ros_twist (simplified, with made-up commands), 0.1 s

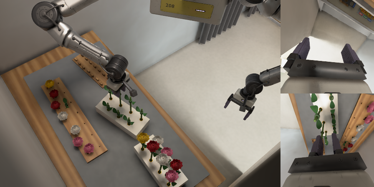R 354 -223 1084, 0 0 -100, 91 -41 0, 28. L 254 338 956, 31 -14 -94, -42 -91 0, 94. Base. Camera 1001 1 2131, -53 -10 -84, -22 98 2

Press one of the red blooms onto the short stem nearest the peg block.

right_twist: {linear: {x: 0.022, y: -0.226, z: -0.064}, angular: {x: 0.00, y: 0.00, z: 0.00}}
right_gripper: {position: 0.061}
left_twist: {linear: {x: 0.000, y: 0.000, z: 0.000}, angular: {x: 0.00, y: 0.00, z: 0.00}}
left_gripper: {position: 0.094}
cmd_vel: {linear: {x: 0.000, y: 0.000}, angular: {z: 0.00}}
